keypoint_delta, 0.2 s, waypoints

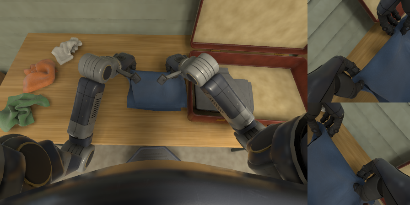R 77 513 357, 1 100 10, -34 -9 94, 3, tips 17 44 122, 21 62 125, 4 62 125, -13 58 122, -28 59 109. L -102 513 364, 0 99 10, -35 10 -93, 3, tips 17 -44 121, 21 -63 125, 4 -62 124, -13 -58 122, -28 -59 109. Base. Head -3 66. Camera 1494, 0 91 41, 100 0 0

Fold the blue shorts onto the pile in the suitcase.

R499446505498500505501501497t501519491i500484494m500494498r500499500l500501500 L500445505502500505498501497t501481491i499517494m500506497r500500499l501499500 B500500500 E497499
